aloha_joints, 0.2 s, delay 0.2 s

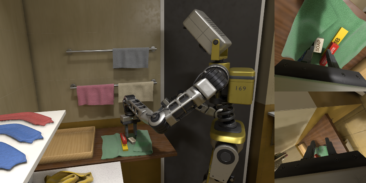R joints -6 5 -23 129 -8 -77 -75, 413 -110 94, 69 11 -71, -70 -11 -70, 34. L joints 47 25 -48 81 48 -99 -2, 499 168 61, 1 -1 -100, 63 77 0, 41. Torso joints 487. Base. Camera -9 1129 571, 42 -88 -23, -91 -42 -3
[0.814, 0.429, -0.829, 1.418, 0.835, -1.736, -0.033, 0.37, -0.112, 0.095, -0.406, 2.246, -0.148, -1.350, -1.317, 0.31, 0.487, 0.000, 0.000, 0.000]

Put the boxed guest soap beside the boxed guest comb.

[0.792, 0.385, -0.852, 1.340, 0.796, -1.683, -0.008, 0.37, -0.112, 0.096, -0.405, 2.246, -0.147, -1.349, -1.318, 0.31, 0.487, 0.000, 0.000, 0.000]
